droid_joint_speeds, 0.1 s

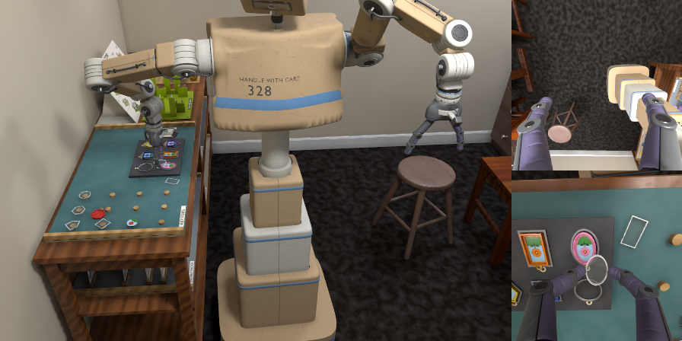R joints -43 77 -94 115 54 -26 68, -157 -433 66, 0 0 -100, 99 -12 0, 30, tips 0 -23 146, 0 23 147. L joints 141 -13 131 110 49 38 -92, 358 387 385, 0 0 -100, 0 -100 0, 126, tips 0 75 146, 0 -74 147. Torso joints 634. Base. Camera 1364 -205 1070, -81 8 -58, 11 99 -1

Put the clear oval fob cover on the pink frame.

[-0.02, -0.33, 0.01, -0.19, 0.06, -0.09, -0.31, 0.88, 0.000, 0.000, 0.000, 0.000, 0.000, 0.000, 0.00, -0.01, 0.01, -0.01, 0.00, 0.00, 0.01, 0.00, 0.000, 0.000, 0.000, 0.000, 0.000, 0.000, 0.000, 0.000, 0.000, 0.00]
